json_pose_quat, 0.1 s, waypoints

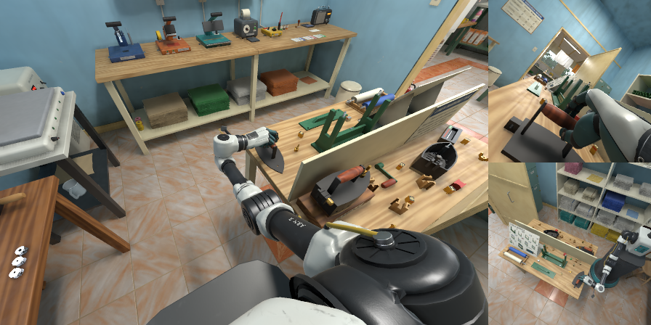R 538 -430 72, -9 -70 -71, -10 -70 70, 25, tips 15 26 125, 24 67 126, 6 67 126, -10 40 66, -21 39 60. Base. Head -29 47. Camera 77 -41 613, 57 -32 -75, -48 -88 1
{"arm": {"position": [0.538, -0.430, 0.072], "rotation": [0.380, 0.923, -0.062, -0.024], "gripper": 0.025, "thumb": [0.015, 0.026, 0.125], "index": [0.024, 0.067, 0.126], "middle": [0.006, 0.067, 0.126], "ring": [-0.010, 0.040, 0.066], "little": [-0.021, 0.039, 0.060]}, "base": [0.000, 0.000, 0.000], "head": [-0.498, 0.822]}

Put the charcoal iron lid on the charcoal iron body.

{"arm": {"position": [0.538, -0.430, 0.075], "rotation": [0.382, 0.922, -0.057, -0.025], "gripper": 0.008, "thumb": [0.017, 0.048, 0.118], "index": [0.022, 0.054, 0.122], "middle": [0.005, 0.055, 0.120], "ring": [-0.010, 0.040, 0.063], "little": [-0.020, 0.039, 0.057]}, "head": [-0.493, 0.822]}
